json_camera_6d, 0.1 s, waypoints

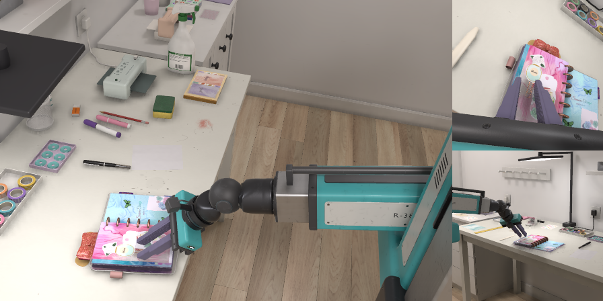R -190 225 1167, -71 49 50, -13 -79 60, 26. Camera 962, 9 -79 -61
{"arm": {"position": [-0.190, 0.225, 1.167], "rotation": [-0.690, -0.362, -0.627, -0.128, -0.791, 0.598], "gripper": 0.026}}

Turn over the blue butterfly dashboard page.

{"arm": {"position": [-0.198, 0.160, 1.234], "rotation": [-0.750, -0.435, -0.498, -0.097, -0.673, 0.733], "gripper": 0.036}}
